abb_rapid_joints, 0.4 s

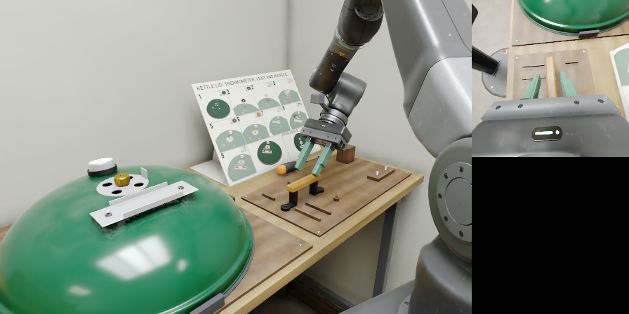R joints 22 58 68 32 85 40, 537 -125 82, -19 64 -74, 96 28 0, 40. Torso joints 439. Camera -78 359 410, 84 -40 -36, -44 -90 -2
MoveAbsJ [22.0,57.5,68.0,32.0,84.5,40.2], vmax, fine, tool0;
g_MoveTo 40.2;
Set_torso [439.3];

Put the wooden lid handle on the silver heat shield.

MoveAbsJ [21.7,57.5,68.1,32.1,84.5,40.3], vmax, fine, tool0;
